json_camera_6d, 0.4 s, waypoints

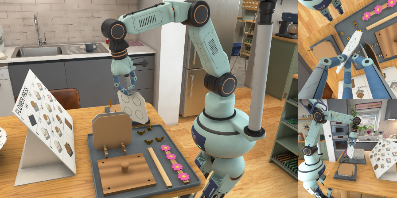R -80 -29 1004, 17 85 50, -62 49 -62, 0, tips 0 -9 146, 6 4 146, -6 4 146. Base. Camera 1545, 2 -91 -40
{"arm": {"position": [-0.080, -0.029, 1.004], "rotation": [0.764, 0.204, -0.612, -0.622, 0.485, -0.615], "gripper": 0.000, "thumb": [0.000, -0.009, 0.146], "index": [0.006, 0.004, 0.146], "middle": [-0.006, 0.004, 0.146]}, "base": [0.000, 0.000, 0.000]}

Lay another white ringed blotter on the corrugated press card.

{"arm": {"position": [-0.044, -0.051, 1.039], "rotation": [0.216, 0.348, -0.912, -0.907, 0.418, -0.056], "gripper": 0.000, "thumb": [0.000, 0.001, 0.141], "index": [-0.005, -0.003, 0.137], "middle": [0.006, -0.004, 0.138]}, "base": [0.000, 0.000, 0.000]}
